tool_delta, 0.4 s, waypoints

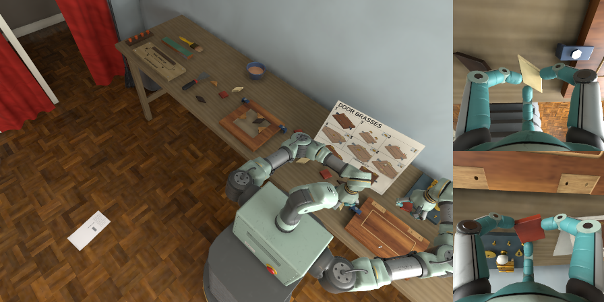R 878 1112 471, 2 99 12, -30 -11 95, 48, tips 0 -34 135, 27 15 133, -28 16 133. L 576 1139 495, 5 100 0, 96 -5 -26, 28, tips 0 29 134, 15 -12 131, -15 -11 131. Base. Camera 1995, 4 83 56, 100 -4 0

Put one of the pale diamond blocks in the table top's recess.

R537541443480487465486t500508497i490495495m511493495 L557454433476506481485t500493496i501505499m500504499 B500500500
